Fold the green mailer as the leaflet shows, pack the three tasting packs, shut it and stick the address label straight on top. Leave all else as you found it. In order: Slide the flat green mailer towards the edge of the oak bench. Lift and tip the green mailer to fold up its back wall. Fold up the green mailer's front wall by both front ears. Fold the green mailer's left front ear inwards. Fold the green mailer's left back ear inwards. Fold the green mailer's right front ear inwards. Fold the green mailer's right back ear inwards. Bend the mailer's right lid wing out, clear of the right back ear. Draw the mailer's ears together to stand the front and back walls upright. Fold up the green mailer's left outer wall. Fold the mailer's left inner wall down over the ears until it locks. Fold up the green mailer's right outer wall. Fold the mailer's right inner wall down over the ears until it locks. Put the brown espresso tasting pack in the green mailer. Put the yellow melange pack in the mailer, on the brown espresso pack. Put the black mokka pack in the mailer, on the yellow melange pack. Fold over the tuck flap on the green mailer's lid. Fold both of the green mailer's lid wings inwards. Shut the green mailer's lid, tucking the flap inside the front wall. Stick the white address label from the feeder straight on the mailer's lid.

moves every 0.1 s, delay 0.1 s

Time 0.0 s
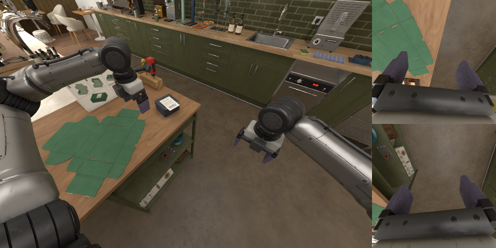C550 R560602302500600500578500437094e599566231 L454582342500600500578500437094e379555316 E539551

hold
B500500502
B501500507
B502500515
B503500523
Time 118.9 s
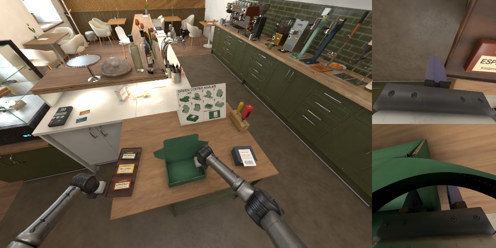C549 R527700331500600500597500523046e575641266 L381702295500600499600500504000e374629218 E496549

hold
hold
hold
R500491500 L504500500
R500480500 L508500500
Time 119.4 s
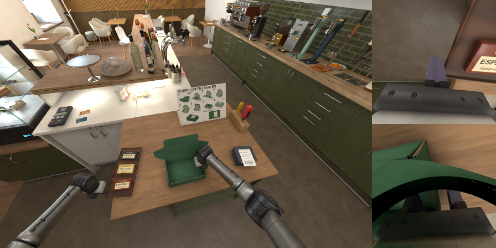C549 R527700332500600500597500523046e575641266 L381702295500600499600500504000e374629219 E496549

R501465501 L513500499500498500500
R502455500500499500484 L517500499500496500500
R507457500500494500500 L519500499500495500500
R513465499500489500500e520487506 L520500498500493500500
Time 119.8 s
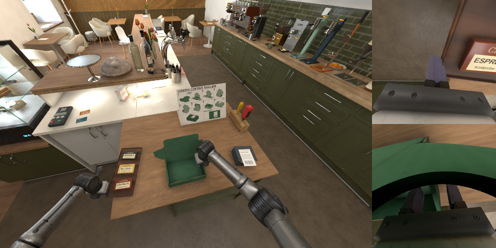C549 R527686332500600501597500523046e579639268 L386702295500600499600500507000e375630218 E496549

R518476498499485500500 L519501497500492500500
R521486498499482500500 L519501498500493500500
R522492498500481500500 L518500498500493500500
R522492498500481500500 L517500497500494500500
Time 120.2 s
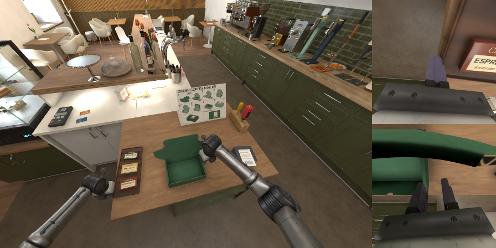C549 R534675331500600500590500544030e588635269 L394702294500600500598500518000e377633218 E496549

R522491498500481500500 L513500498500496500500
R522490499500482500500 L507500499500497500500
R521490499500482500500 L501498499
R519491500499481500500 L496494499500500500540
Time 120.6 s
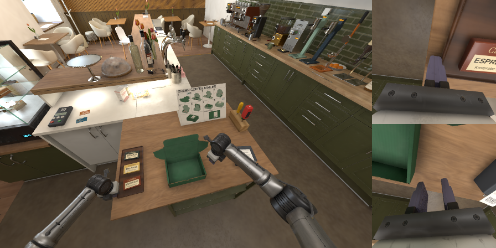C549 R544671330500600501574500567030e598631268 L400702293500600500597500525000e378634217 E496549

R517491501499481500500 L495478499500500500540
R513491503500482500500 L498463500500501500540
R510491504500482500500 L502459502500505500540
R509491506500481500500 L505466504500511500540
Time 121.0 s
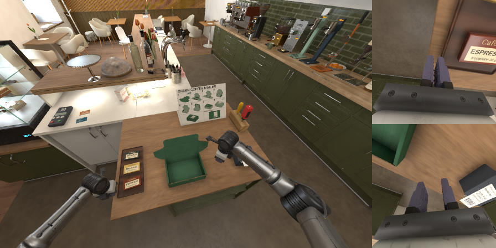C549 R551667330500600500552500586030e604626268 L399693293500600500597500524011e375631216 E496549

R509491506500481500500 L507479505499515500540
R509490506500482500500 L507491506499517500540
R509491505500482500500 L507496506500518499540
R509491506500481500500 L507496506500518499535
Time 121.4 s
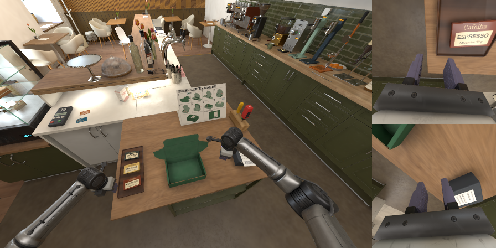C549 R555663333500600500529500596030e607622270 L401683294499600499600501507042e373627219 E496549

R508491506500481500500 L507497505500518500500
R508490506500482500500 L507496506500518500500
R508491506500482500500 L507496505500518500500
R507492505500483500500 L506496506500518500500
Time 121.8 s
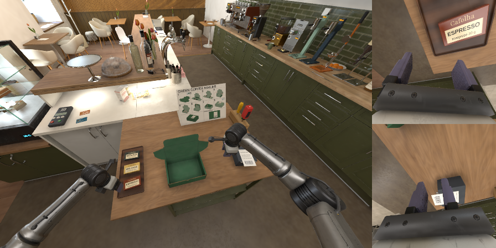C549 R559659336500600500497500600030e609618271 L405681297500600499597500476082e373626222 E496549

R505494504500488500500 L506497505500518500500
R503496502500493500500 L506496505500518500500
R502498501500496500500 L507496505500518500500
L507496506500518500500
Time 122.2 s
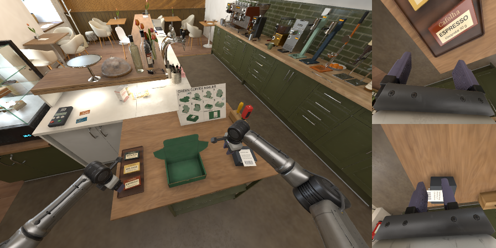C549 R561656337500600500478500598030e610615272 L407680299500600500587500451082e374625226 E496549

R500500500 L507496506500518500500
L507496505500518500500
L507496505500518500500
L507497506500518500500
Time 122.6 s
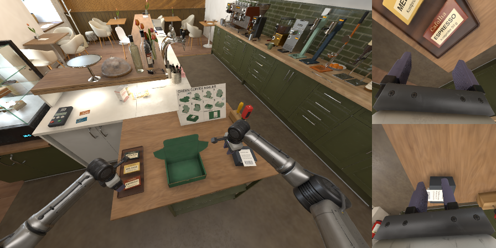C549 R562656337500600500476500597030e611615272 L410678301500600500572500431082e374624229 E496549

L506496506500518500500
L506496505500518500500
L506496505500517500500
L506497505500515500500
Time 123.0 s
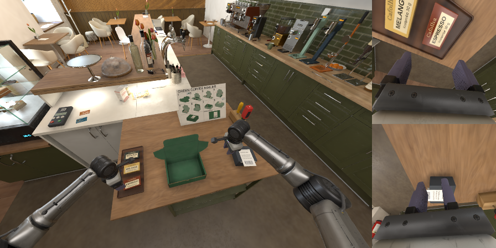C549 R562656337500600500477500597030e611615272 L413676304499600500547500412082e375623232 E496549

L504498504500511500500
L503498502500507500500
L502499501500504500500
hold
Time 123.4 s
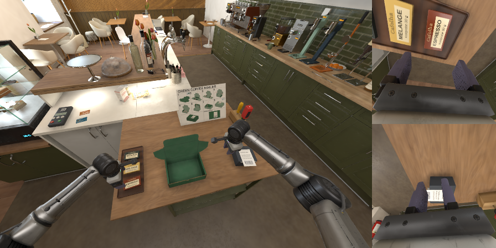C549 R562656337500600500477500597030e611615272 L415675306499600500531500405082e376622235 E496549

hold
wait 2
R500499500e501501501 L500499500e497500500
Re502503502 Le496503501
Re502506502 Le497506501
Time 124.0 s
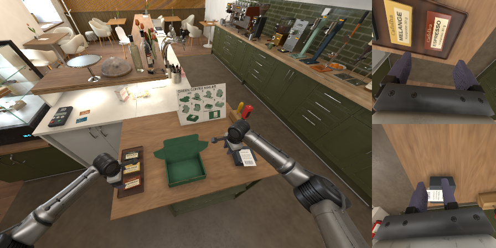C549 R562655337500600500477500597030e611615272 L415675306499600500530500405082e376622235 E496549

Re501508502 Le497508500
Re501510502 Le496510501
Re502512503 Le496512501
Re501512504 Le496513501
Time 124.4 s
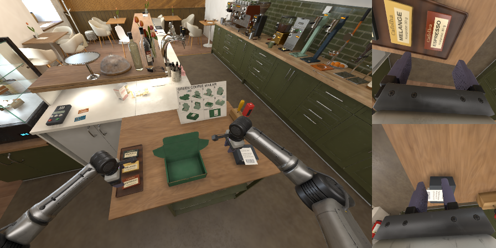C549 R562650337500600500477500597030e612613273 L415670306499600500530500405082e374620235 E496549

Re501512504 Le496513502
Re501512504 Le497513502
Re500512504 Le497513502
Re500511503 Le497512502
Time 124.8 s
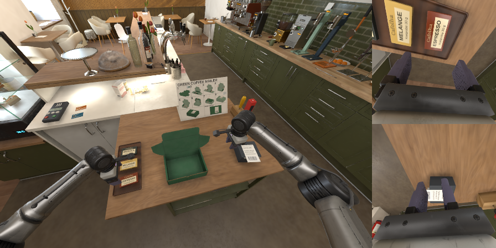C549 R562640337500600500477500597030e612609275 L415660306499600500530500405082e373616236 E496549

Re500510503 Le498511502
R500500500e500508502 L499500500e498509501
Re500506502 L500501500e499507501
R500501500 Le499505500
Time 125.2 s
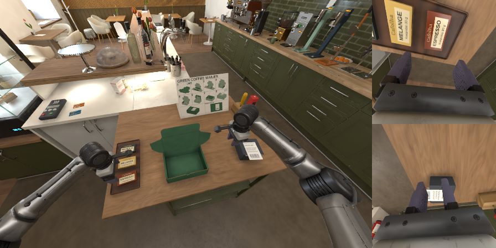C549 R562633337500600500477500597030e612606276 L415652306499600500530500405082e372614237 E496549

hold
hold
hold
hold
L503508501
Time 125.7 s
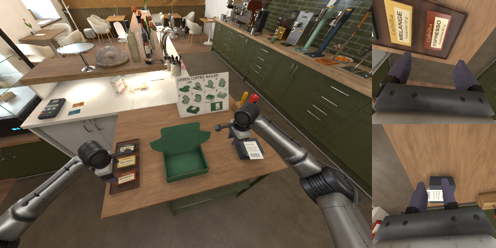C549 R562632337500600500477500597030e612605276 L415651306499600500530500405082e372613237 E496549

L506516502500499500500
L510529503
L512538504500499499500
L510538504
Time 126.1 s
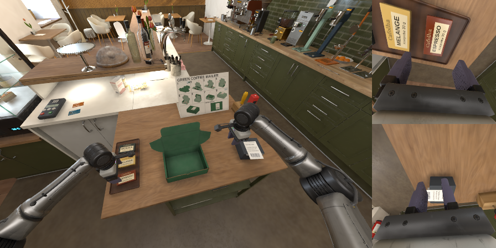C549 R562632337500600500477500597030e612605276 L418658307499600500531500405082e374617238 E496549

L506533502
L502527501
L501523500501500500460
L500516500501499500460
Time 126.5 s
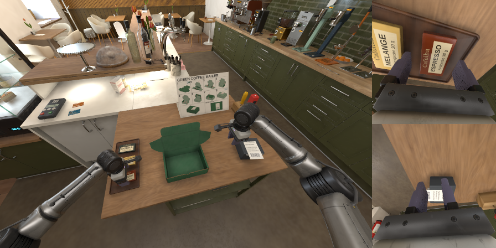C549 R562632337500600500477500597030e612605276 L421673308500600500531499405082e378623238 E496549

L500510500500499500460
L500505500
L500501500500500500460
L500500500500500500460
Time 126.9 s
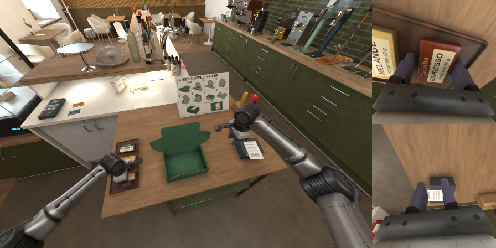C549 R562632337500600500477500597030e612605276 L421678308500600500532500405067e379625238 E496549

L500500500500500500460
L500500500500500500490
L500500500500500500490
L500500500500500500490
L500500500500500500490
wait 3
L500492500
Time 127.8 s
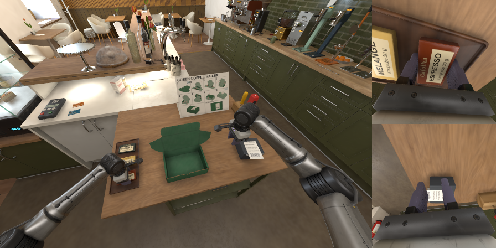C549 R562632337500600500477500597030e612605276 L421678308500600500532500405055e379625237 E496549

L500482500
L499468501
L500457501
L507453502500501500500
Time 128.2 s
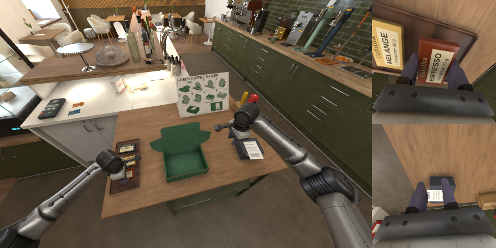C549 R562632337500600500477500597030e612605276 L421668308500600500532500405055e378622238 E496549

L517458504
L532474507500501500500
L544489510499502500500
L550498512
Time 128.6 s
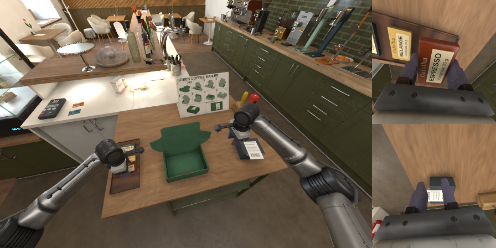C549 R561632337500600500477500597030e612605276 L428653310500600501531500405055e380618244 E496549

L550500512500502500500
L550500512e529497530
L549500512500502500500e529494529
L548500512e534499526
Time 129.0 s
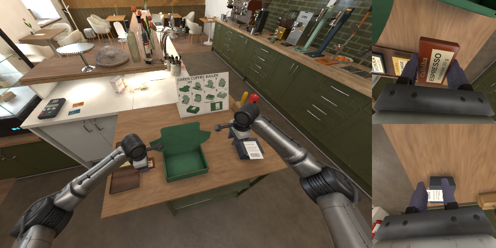C549 R562632337500600500477500597030e612605276 L450653315500600500529500404055e393620258 E496549

L550501511501502499500
L550500511
L549499512500502500500
L549500512500502500500
